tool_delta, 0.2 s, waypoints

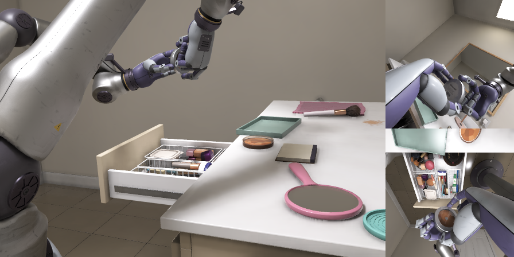R -32 49 1015, -56 21 80, 1 97 -25, 38, tips 15 9 137, 26 94 138, 5 32 79, -11 28 71. L -39 52 1030, 72 -9 -69, -63 35 -70, 64, tips 16 -10 137, 26 -91 138, 5 -91 138, -11 -27 72. Camera 427, -1 23 97, 100 4 0

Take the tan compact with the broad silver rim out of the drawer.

R500500500500500500512t501491500i501510500m500502509r500501508 L500500500500500500485t500484498i499508499m500509498r500499499
